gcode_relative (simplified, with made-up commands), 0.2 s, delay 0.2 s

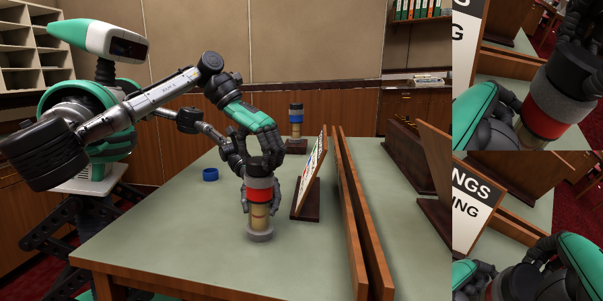R 500 -384 983, 1 3 -100, 84 -55 -1, 50, tips 17 14 124, 22 78 125, 3 80 125, -13 72 122, -28 74 109. L 497 -382 866, -31 -80 -50, -93 36 1, 27, tips 15 -18 124, 14 -76 125, 6 -45 63, -10 -43 56, -22 -42 51. Base. Camera 383 -944 1171, 8 96 -27, 99 -10 -6

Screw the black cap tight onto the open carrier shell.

T1 G91 G1 X0.4 Y-0.6 Z0.1 A0.2 B-0.1 C-2.5 S35.8
T1 M100 (thumb) -1.8 0.0 0.2
T2 G91 G1 X0.0 Y0.0 Z0.0 A0.0 B0.0 C0.0 S12.4
